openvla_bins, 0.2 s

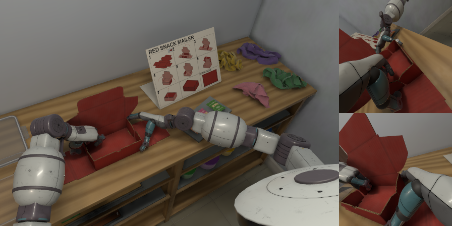R -168 101 1243, -70 71 6, -60 -64 48, 119, tips 22 -24 145, 30 140 147, 6 137 149. L -339 146 1164, -17 55 82, -84 36 -42, 35, tips 23 -20 140, 23 -96 140, 9 -54 94. Base. Camera 1034, 10 -66 -75

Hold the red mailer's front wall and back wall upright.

128 128 128 128 128 128 255 127 129 128 128 127 129 129 127 128 130 114 110 128 128 128 75 128 128 128 128 128 128 128 128 128 128 128 128
